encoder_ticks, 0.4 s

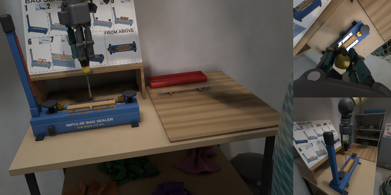R joints 143 -1 20 84 -14 -61 121, 817 -36 239, 1 -2 -100, -99 12 -1, 31. Torso joints 534. Base. Camera 81 422 435, 66 -64 -40, -72 -69 -7
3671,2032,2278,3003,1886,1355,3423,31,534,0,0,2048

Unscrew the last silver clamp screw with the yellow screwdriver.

3616,2135,2415,3000,1708,1308,2916,0,534,0,0,2048
